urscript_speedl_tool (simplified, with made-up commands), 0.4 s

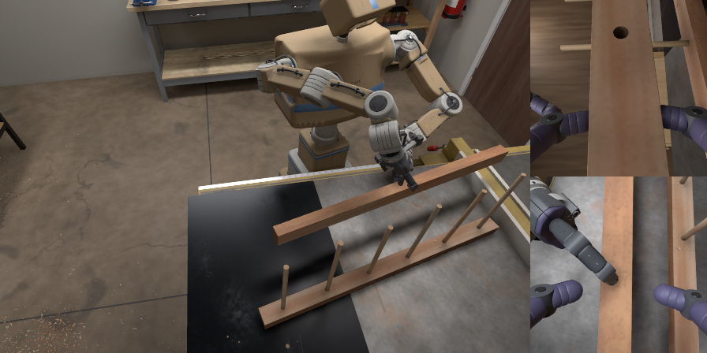R 389 741 645, 48 86 19, 37 0 -93, 55, tips 0 -36 135, 0 36 136. L 394 807 648, -34 0 -94, 1 100 0, 43, tips 0 35 132, 0 -25 130. Base. Camera 987, -1 75 66, 100 2 0

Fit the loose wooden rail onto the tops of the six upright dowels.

right: speedl(in_tool([0.000, -0.002, 0.000, 0.00, 0.00, 0.00]), a=5)
right: rq_move(142)
right: set_thumb([0.000, 0.000, 0.000])
right: set_index([0.000, 0.000, 0.000])
left: speedl(in_tool([0.000, 0.001, 0.005, 0.00, 0.00, 0.00]), a=5)
left: rq_move(198)
left: set_thumb([0.000, 0.000, 0.000])
left: set_index([0.000, 0.000, 0.000])
set_base([0.000, 0.000, 0.000])
